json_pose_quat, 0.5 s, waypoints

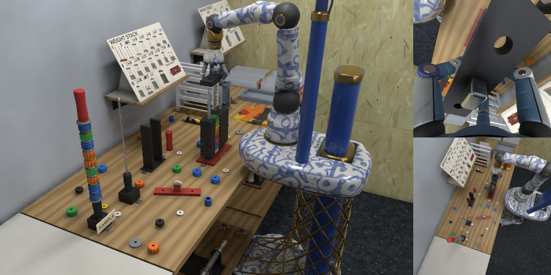R 399 -22 365, 3 0 -100, 100 1 3, 35, tips 0 -37 146, 14 14 142, -14 14 142. Base. Camera -309 1477 955, 39 -79 -46, -90 -44 0
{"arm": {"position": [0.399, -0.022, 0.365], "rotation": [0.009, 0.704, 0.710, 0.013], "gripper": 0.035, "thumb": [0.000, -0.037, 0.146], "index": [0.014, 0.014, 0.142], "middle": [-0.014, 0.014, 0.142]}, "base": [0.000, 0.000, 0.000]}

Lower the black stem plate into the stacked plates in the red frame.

{"arm": {"position": [0.400, -0.021, 0.280], "rotation": [0.008, 0.703, 0.711, 0.011], "gripper": 0.020, "thumb": [0.000, -0.023, 0.143], "index": [0.011, 0.006, 0.140], "middle": [-0.011, 0.006, 0.140]}}
